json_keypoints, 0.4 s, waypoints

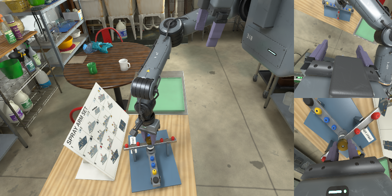R 517 27 994, 0 1 -100, 85 -53 -1, 31. L 306 25 1454, 15 -13 -98, 1 -99 13, 94. Base. Camera 538 587 1687, -4 -78 -63, -99 12 -8
{"right": {"points": [517.1, 26.7, 1114.1, 495.1, 40.9, 994.3, 538.1, 13.8, 993.9]}, "left": {"points": [287.3, 40.1, 1571.6, 306.5, -31.7, 1461.4, 304.9, 81.3, 1446.5]}, "base": [0.0, 0.0, 0.000]}

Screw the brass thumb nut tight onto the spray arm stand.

{"right": {"points": [516.6, 26.2, 1114.1, 512.8, 49.5, 994.3, 520.2, 5.2, 993.9]}, "left": {"points": [287.3, 40.0, 1571.5, 306.5, -31.8, 1461.4, 304.9, 81.2, 1446.5]}, "base": [0.0, -0.1, 0.000]}
